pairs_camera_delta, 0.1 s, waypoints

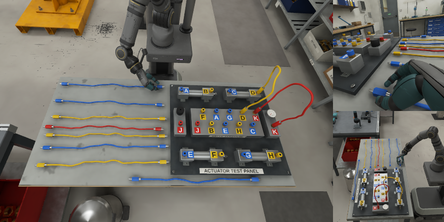R -46 -127 780, 75 28 59, 1 90 -44, 12, tips 13 22 104, 13 57 105, 5 36 62. Base. Camera 1482, 5 -44 -89

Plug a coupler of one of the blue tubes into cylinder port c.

position x=+7 y=+3 z=+7 rotation rx=-0.3 ry=-0.3 rz=-0.5 thumb thumb_x=+0 thumb_y=+0 thumb_z=+0 index index_x=+0 index_y=+1 index_z=+0 middle middle_x=+0 middle_y=+0 middle_z=-1 | base forward=-1 left=-1 turn_left=+0.0
